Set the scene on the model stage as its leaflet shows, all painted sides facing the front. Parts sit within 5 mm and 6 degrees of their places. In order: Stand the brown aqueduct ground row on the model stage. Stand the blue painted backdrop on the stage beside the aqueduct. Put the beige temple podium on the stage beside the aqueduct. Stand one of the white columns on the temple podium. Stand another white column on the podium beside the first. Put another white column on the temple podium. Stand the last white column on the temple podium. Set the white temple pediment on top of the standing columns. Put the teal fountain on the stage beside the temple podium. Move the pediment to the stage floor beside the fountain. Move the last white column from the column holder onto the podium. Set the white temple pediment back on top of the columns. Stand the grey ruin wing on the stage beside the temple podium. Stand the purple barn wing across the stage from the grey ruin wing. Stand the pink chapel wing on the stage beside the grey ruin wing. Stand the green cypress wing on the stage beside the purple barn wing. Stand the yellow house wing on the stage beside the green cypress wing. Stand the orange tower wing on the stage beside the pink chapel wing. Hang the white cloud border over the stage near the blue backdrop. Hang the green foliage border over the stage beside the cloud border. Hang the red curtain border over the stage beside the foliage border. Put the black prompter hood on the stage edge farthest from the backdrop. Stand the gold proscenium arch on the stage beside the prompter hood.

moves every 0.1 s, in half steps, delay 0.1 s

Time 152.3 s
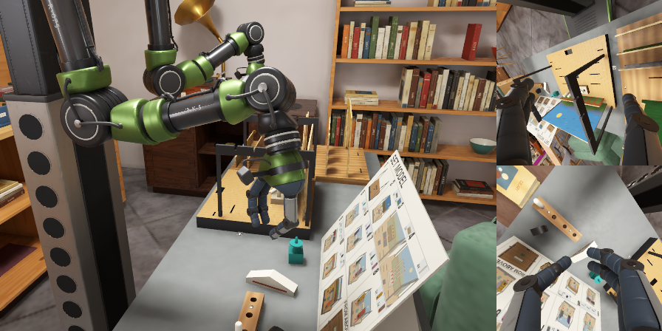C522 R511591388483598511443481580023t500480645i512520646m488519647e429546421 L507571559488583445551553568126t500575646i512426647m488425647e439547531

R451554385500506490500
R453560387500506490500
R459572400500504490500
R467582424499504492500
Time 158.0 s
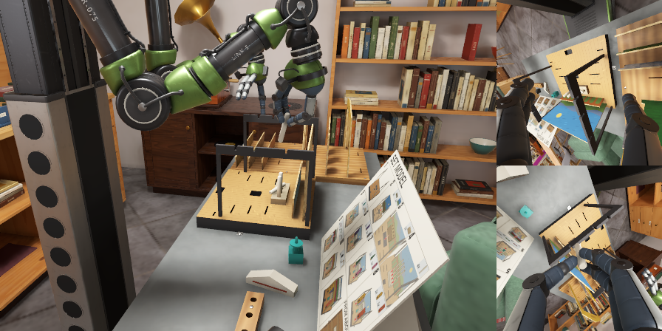C522 R527556460476589539427457554001t500490645i512508646m488507647e453540432 L507571559488583445551552568126t500575646i512426647m488425647e439547531

R488562618492500499500
R481580608488502498500
R478592600486502498500
R478600592484502496500
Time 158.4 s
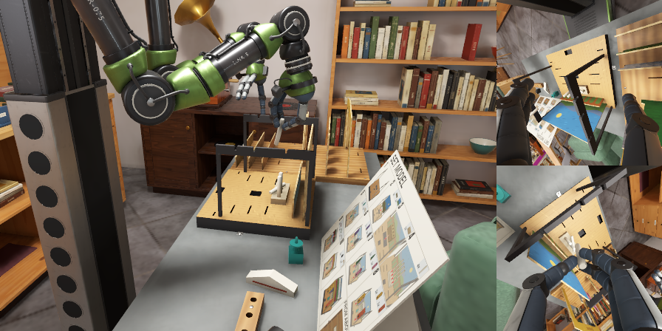C522 R525569479477591533427461557001t500490645i512508646m488507647e451540439 L507571560488583445551552568126t500575646i512426647m488425647e439547531

R482604588483502493500
R485606587483504491500
R488604587481504491500
R490602588481502489500
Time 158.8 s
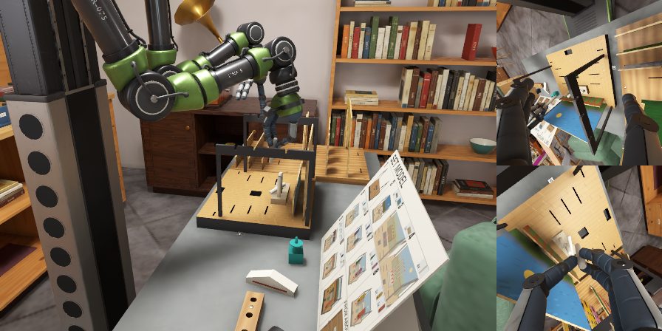C522 R523587495480595523427470562001t500490645i512508646m488507647e449540445 L507571560488583445551552568126t500575646i512426647m488425647e439547531

R491592586482502487500
R490580577484502487500
R488560563485502490500
R489540547489502492500
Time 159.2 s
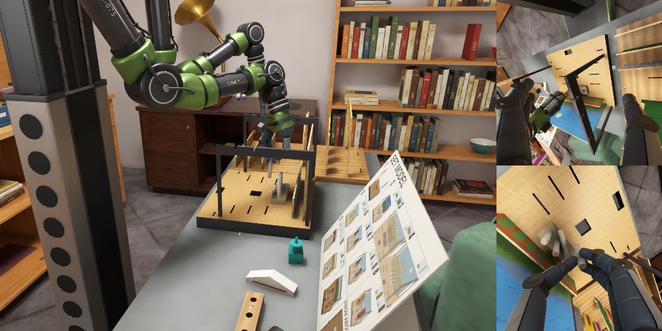C522 R522602508487598513426481565001t500490645i512508646m488507647e452536455 L507571560488583445551552568126t500575646i512426647m488425647e439547531

R491524529
R494510513
R497502504500500498500
hold
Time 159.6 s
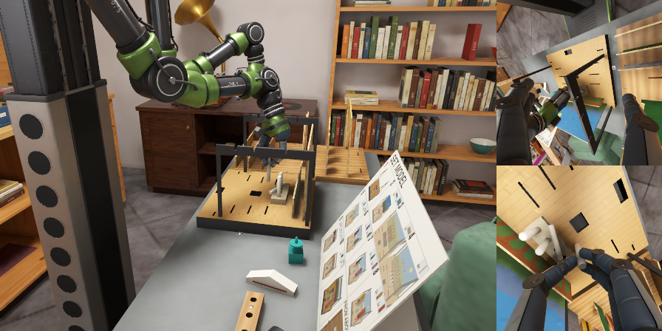C522 R521605512489599510426485566001t500490645i512508646m488507647e453534458 L507571560488583445551553568126t500575646i512426647m488425647e439547531

hold
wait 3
R497498495
hold
hold
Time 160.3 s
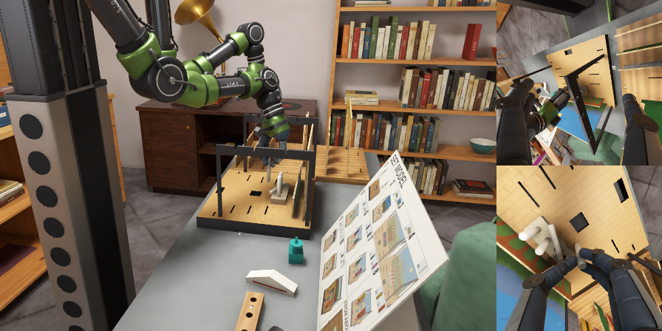C522 R521605512489599510426485566001t500490645i512508646m488507647e453534458 L507571560488583445551553568126t500575646i512426647m488425647e439547531

hold
hold
R508490503500500498500
R521484507498500498500
R542486506499500496500
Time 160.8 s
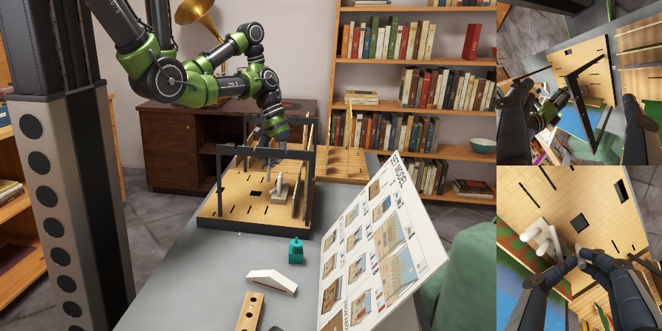C522 R521605512489599510426485566001t500490645i512508646m488507647e454533459 L507571560488583445551553568126t500575646i512426647m488425647e439547531

R552498502497500495500
R549510497499500494500
R533516495
R517516493
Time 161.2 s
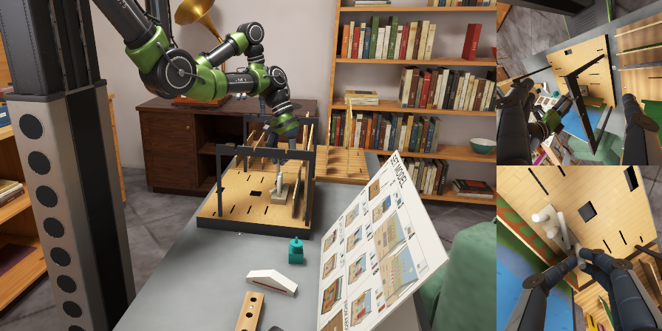C522 R530605513492599509426488566001t500490645i512508646m488507647e459529462 L507571560488583445551553568126t500575646i512426647m488425647e439547531

R507510495
R498508498
R496506499
R496508499
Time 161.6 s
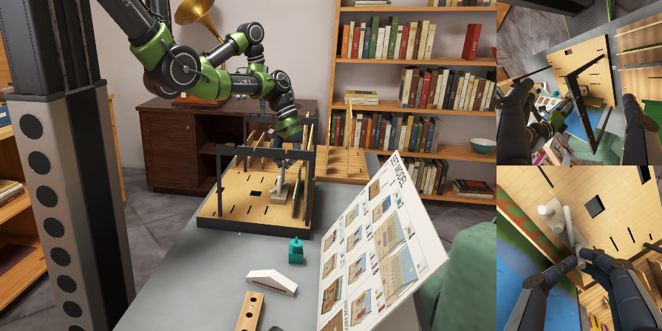C522 R532607512492599509426488566001t500490645i512508646m488507647e460528463 L507571559488583445551552568126t500575646i512426647m488425647e439547531

R498508500
R498510498
R498510498
R498510498
